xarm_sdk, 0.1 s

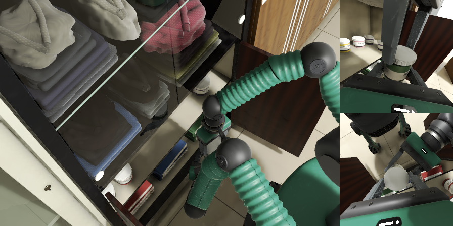R 477 -36 581, 0 0 -100, 23 97 0, 77. L 479 -42 524, 36 -88 -31, -93 -38 0, 69. Base. Camera 156 454 1858, 36 -34 -87, -78 -62 -8
right.set_servo_cartesian([476.8, -35.9, 581.1, -179.8, -0.1, 166.7])
right.set_gripper_position(593)
left.set_servo_cartesian([478.9, -41.9, 523.6, 179.1, -72.0, -67.0])
left.set_gripper_position(534)
base.move(0.0, 0.0, 0.0)

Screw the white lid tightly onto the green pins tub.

right.set_servo_cartesian([477.4, -36.0, 574.7, -179.9, -0.1, 166.7])
right.set_gripper_position(517)
left.set_servo_cartesian([478.9, -41.8, 523.7, 179.1, -72.0, -67.0])
left.set_gripper_position(457)
